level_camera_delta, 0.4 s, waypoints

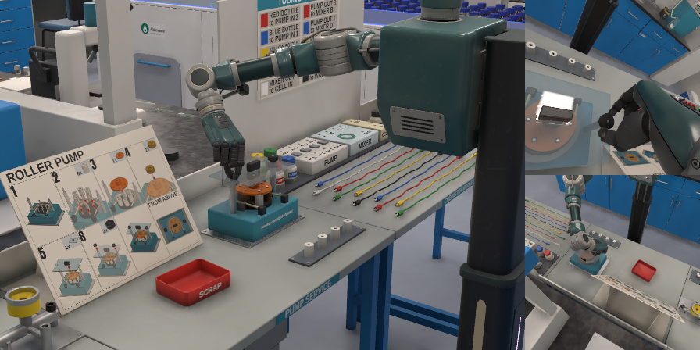R -74 604 1724, 0 100 0, 53 0 -85, 14, tips 19 26 125, 15 65 126, 7 45 63, -10 43 56, -22 42 51. Base. Camera 768, 0 33 94, 100 0 0

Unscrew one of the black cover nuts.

R503501501501605500506t499496500i500504500m500500500r500500500l501499500 B499500500
